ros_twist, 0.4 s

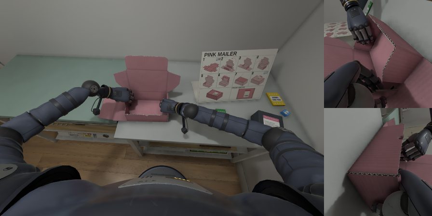R 522 2 829, 66 4 -75, -2 100 4, 4, tips 12 36 124, 20 54 124, 3 55 124, -13 55 122, -28 55 109. L 529 239 859, 40 1 -92, -4 100 0, 14, tips 15 -31 124, 21 -59 125, 4 -61 125, -12 -64 122, -28 -66 109. Base. Head 4 58. Camera 119 4 1457, 53 3 -85, 6 -100 0

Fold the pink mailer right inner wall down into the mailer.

right_twist: {linear: {x: 0.000, y: 0.000, z: 0.000}, angular: {x: 0.00, y: 0.00, z: 0.00}}
right_gripper: {position: 0.000}
right_thumb: {thumb_x: 0.000, thumb_y: 0.000, thumb_z: 0.000}
right_index: {index_x: 0.000, index_y: 0.000, index_z: 0.000}
right_middle: {middle_x: 0.000, middle_y: 0.000, middle_z: 0.000}
right_ring: {ring_x: 0.000, ring_y: 0.000, ring_z: 0.000}
right_little: {little_x: 0.000, little_y: 0.000, little_z: 0.000}
left_twist: {linear: {x: 0.001, y: -0.015, z: 0.000}, angular: {x: 0.00, y: 0.00, z: 0.00}}
left_gripper: {position: 0.000}
left_thumb: {thumb_x: -0.002, thumb_y: -0.012, thumb_z: 0.002}
left_index: {index_x: 0.000, index_y: 0.014, index_z: 0.002}
left_middle: {middle_x: 0.000, middle_y: 0.016, middle_z: 0.002}
left_ring: {ring_x: 0.000, ring_y: 0.016, ring_z: 0.000}
left_little: {little_x: 0.000, little_y: 0.016, little_z: 0.000}
cmd_vel: {linear: {x: 0.000, y: 0.000}, angular: {z: 0.000}}
head: {pan: 0.00, tilt: 0.00}
